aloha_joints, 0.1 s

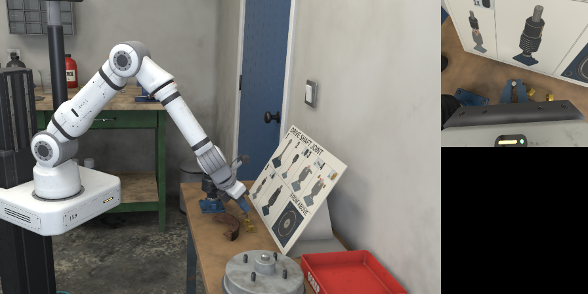R joints -14 38 105 68 28 71, 631 246 44, 27 52 -81, 89 -45 0, 9. Torso joints 453. Camera 1177 -907 648, -46 83 -30, 87 50 4
[-0.248, 0.656, 1.840, 1.195, 0.495, 1.244, 0.08, 0.453]

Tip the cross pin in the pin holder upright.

[-0.248, 0.665, 1.840, 1.212, 0.492, 1.225, 0.00, 0.453]
